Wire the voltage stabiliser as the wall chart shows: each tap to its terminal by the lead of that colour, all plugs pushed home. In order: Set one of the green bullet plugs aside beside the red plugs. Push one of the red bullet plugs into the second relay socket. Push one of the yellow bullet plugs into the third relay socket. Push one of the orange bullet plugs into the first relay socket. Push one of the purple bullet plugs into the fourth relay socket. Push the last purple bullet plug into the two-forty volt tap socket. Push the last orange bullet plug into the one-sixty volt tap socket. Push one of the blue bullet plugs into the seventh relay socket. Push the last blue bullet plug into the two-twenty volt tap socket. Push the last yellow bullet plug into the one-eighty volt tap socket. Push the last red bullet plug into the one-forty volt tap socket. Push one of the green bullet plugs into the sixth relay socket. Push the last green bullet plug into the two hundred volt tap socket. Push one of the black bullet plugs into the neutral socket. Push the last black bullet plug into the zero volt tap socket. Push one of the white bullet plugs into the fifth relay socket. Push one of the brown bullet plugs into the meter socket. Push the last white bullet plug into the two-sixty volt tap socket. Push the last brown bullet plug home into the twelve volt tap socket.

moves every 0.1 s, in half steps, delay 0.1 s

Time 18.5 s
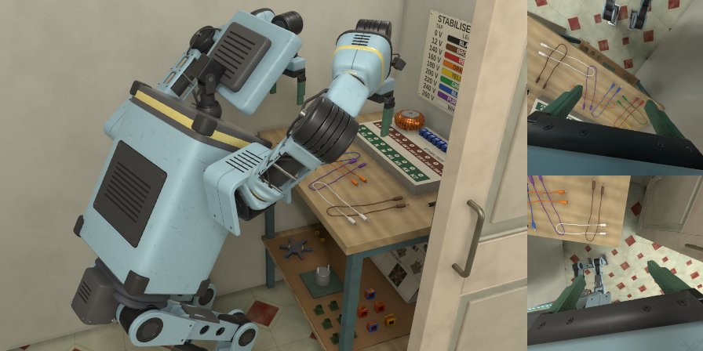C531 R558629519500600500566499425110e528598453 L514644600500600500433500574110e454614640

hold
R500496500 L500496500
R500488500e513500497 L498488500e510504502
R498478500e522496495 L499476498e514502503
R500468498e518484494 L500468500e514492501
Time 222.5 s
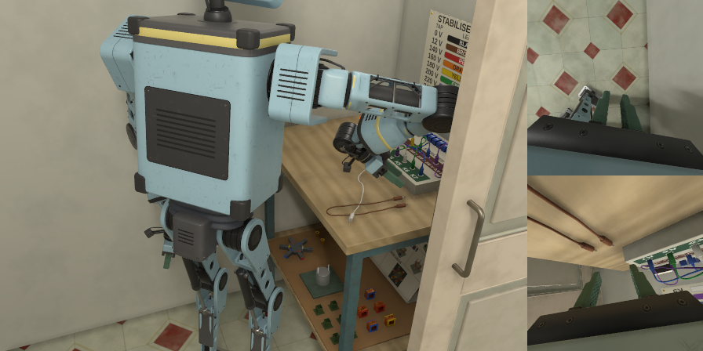C531 R601698567577563490513499599051e608623530 L405804594474596495496504600020e396681620

R498516500
hold
hold
hold
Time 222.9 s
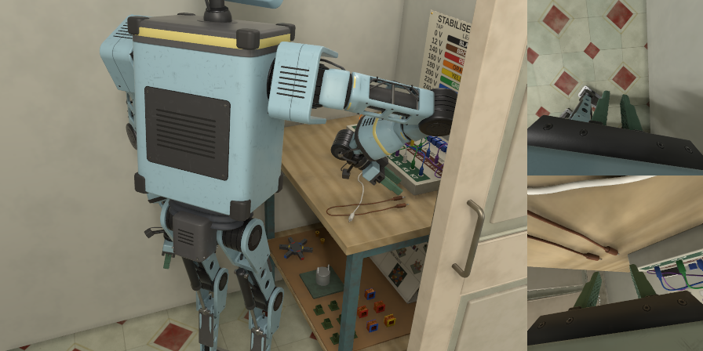C531 R600702566578561488516500599051e607626533 L405804593474596495496504600020e396681620

R502508500500500502476
R502518499
R502528499500498500500
R502534499
R502532500500498500500
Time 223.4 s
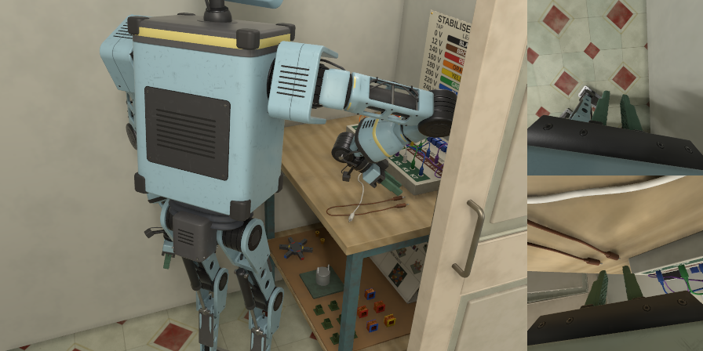C531 R601706566578562488515500599027e607627534 L405804593474596495496504600020e396681620

R502526500
R498520500
R498514500
R500506500
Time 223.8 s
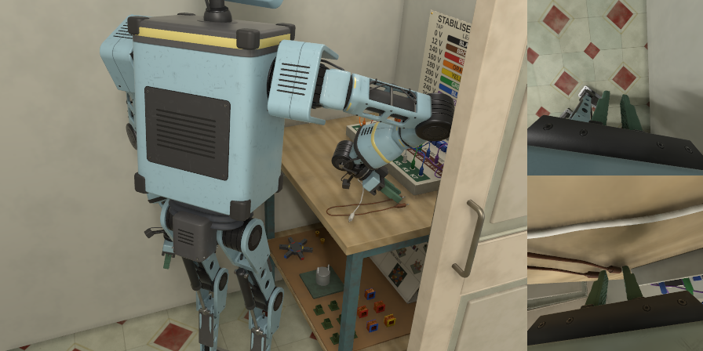C531 R601712566578562488515500599027e606630536 L405804593474596495496504600020e396681620

hold
R500504500500500502473
hold
hold
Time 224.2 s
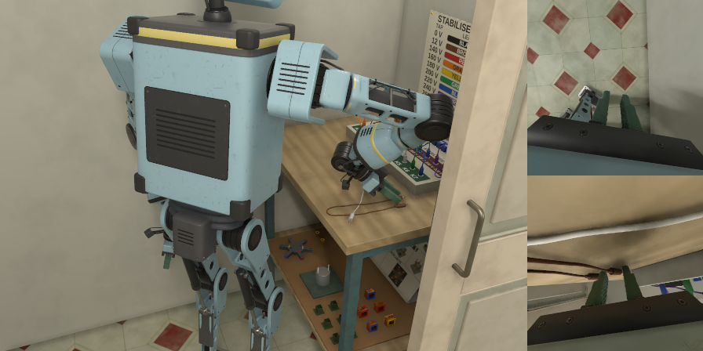C531 R601712566578561489515500599025e606631536 L405804593474596495496504600020e396681620

hold
hold
hold
hold
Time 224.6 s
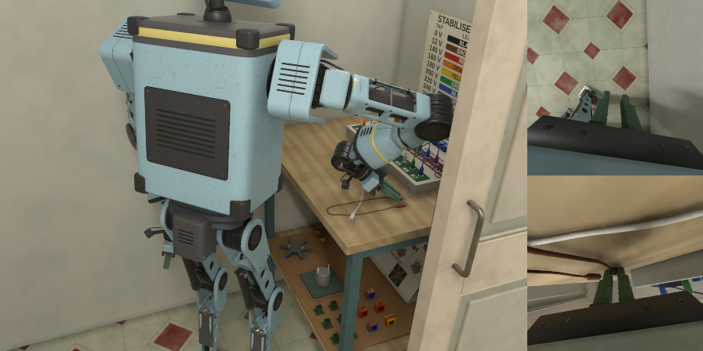C531 R601712566578562489515500599011e606631536 L405804593474596495496504600020e396681620

hold
hold
hold
R501502496
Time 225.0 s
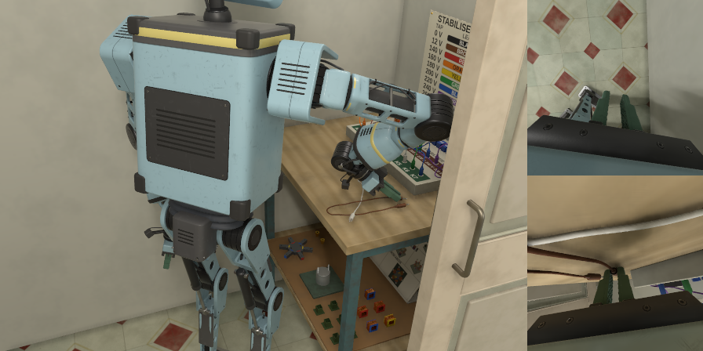C531 R601712566578562489514500599010e606631536 L405804593474596495496504600020e396681620

R501492496e502490500
R503478497
R505456505500496502500
R505438514501490504500
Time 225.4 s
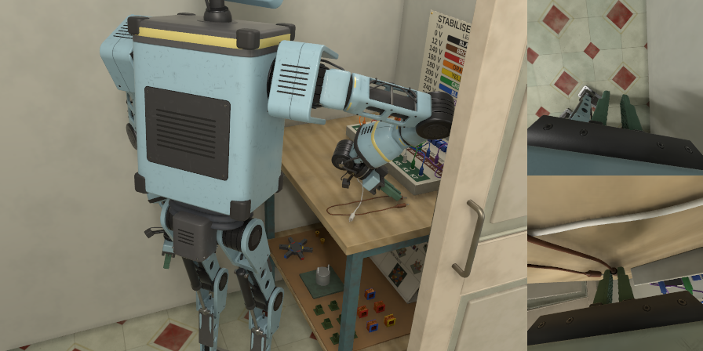C531 R601710566578562489514500599011e606629535 L405803594474596495496504600020e396681620

R510422533501476513500
R516414551499460522500
R518412566497446530500
R518416575494440533500
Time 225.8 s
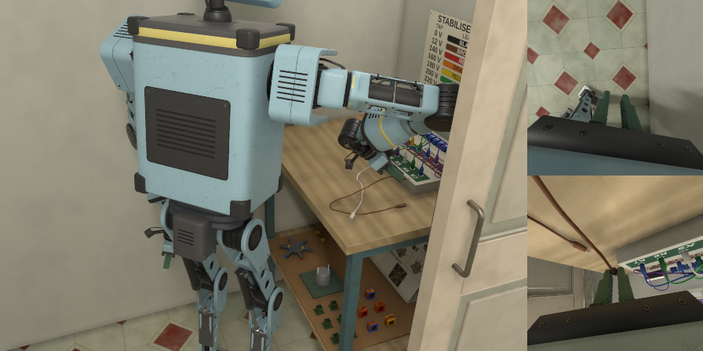C531 R603694573572570502497501600010e608618523 L405804594474596495496504600020e396681620

R512434573489434534500
R505454569485430535500
R497476561481428534500
R490492555475428533500
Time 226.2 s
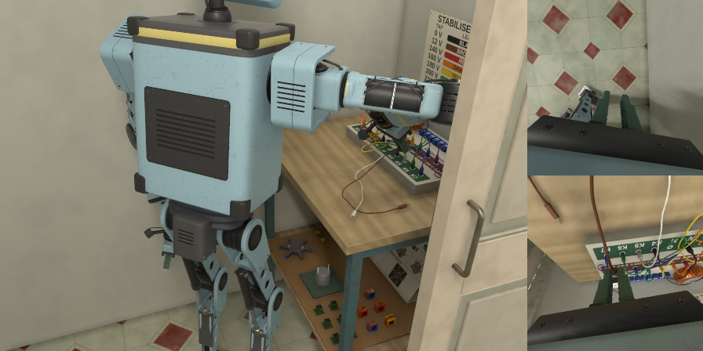C531 R605680588545586524451501587010e606609506 L405804593474596495496504600020e396681620

R487502552470426530500
R485504550465424526500e519482579
R486504546460422521500e519480598
R491500545459422514500
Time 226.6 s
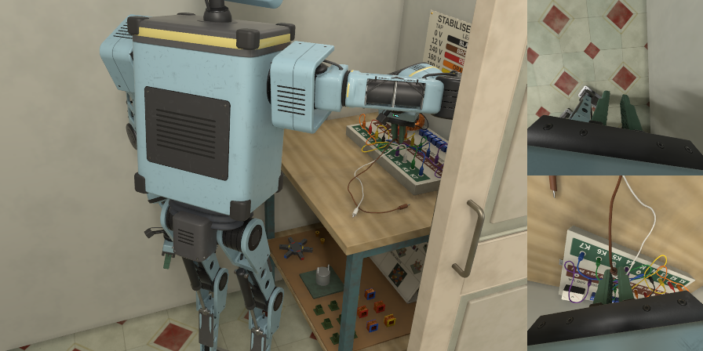C531 R602679599511597519412500548010e608607516 L405804593474596495496504600020e396681620

R491502543456422510500
R495500544456422503500
R499498543456422495500
R503498544457422489500
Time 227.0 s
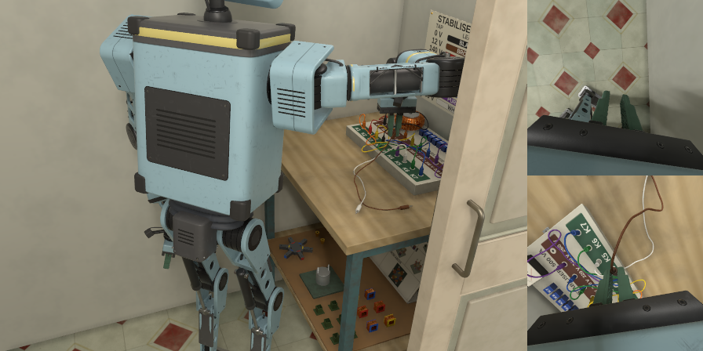C531 R601679609501600490400500492010e609604541 L405803593474596495496504600020e396681620

R508496549459422481500e464488619
R512496552463424476500e458486609
R517496556468426473500
R517502556472430470500
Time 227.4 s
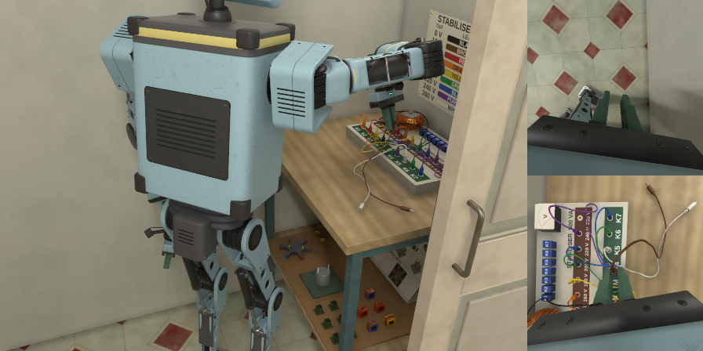C531 R603678620525591468421500438010e602602566 L405803594474596495496504600020e396681620

R515514547482442475500
R510534533488460483500
R506552518494478490500
R500562506
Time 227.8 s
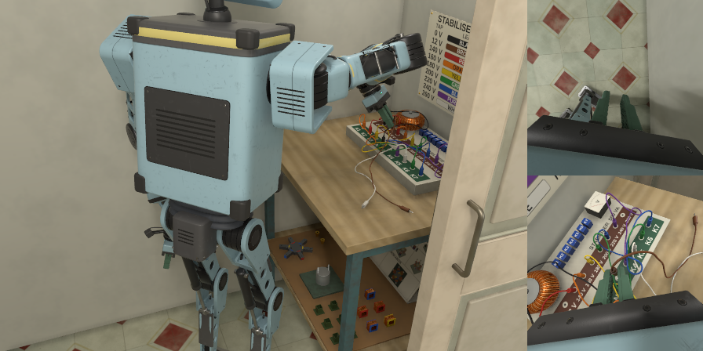C531 R606682629554579471453499412010e594604579 L405804593474596495496504600020e396681620

R500554500
R498538500
R500520500
hold
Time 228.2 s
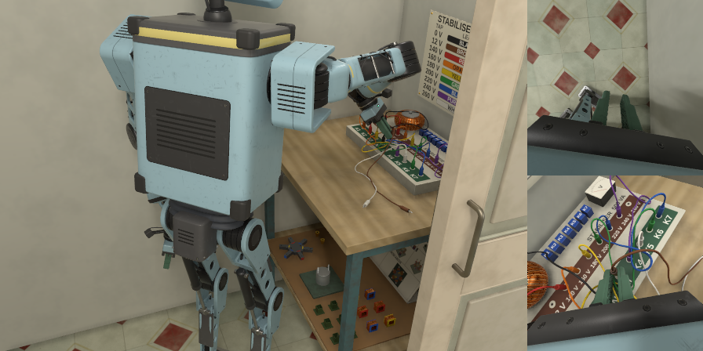C531 R606693630556578473457500410010e592610582 L405804593474596495496504600020e396681620

hold
hold
hold
R500506498501500502500
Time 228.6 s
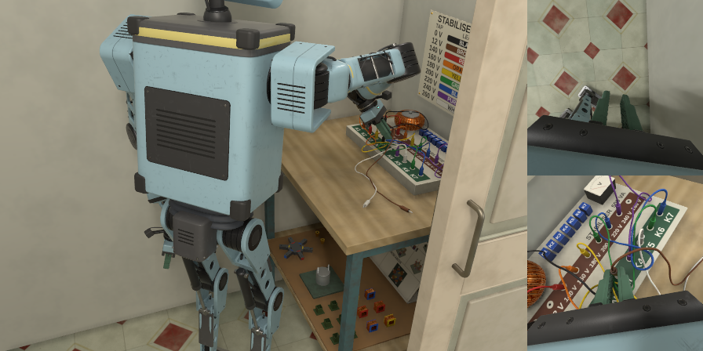C531 R606694630556578473457500410010e592611582 L405804593474596495496504600020e396681620

R500512498503500505500
R500516498503500505500
R500514500
R498514501
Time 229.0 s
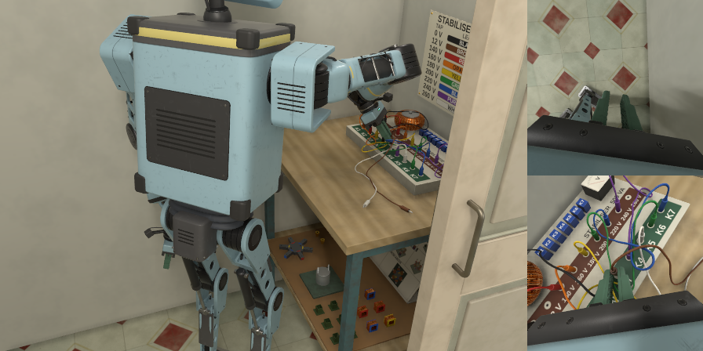C531 R606696630554580474457500410010e593612581 L405804593474596495496504600020e396681620

R498512501
R500512500
R500510498
hold
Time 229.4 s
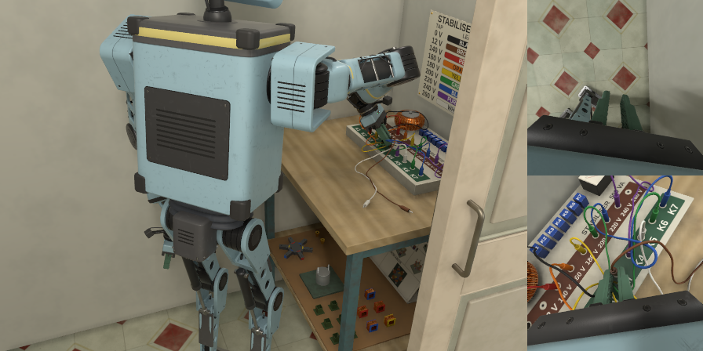C531 R606698630554580474457500410010e592613582 L405804593474596495496504600020e396681620

hold
hold
R500512500
R500522500
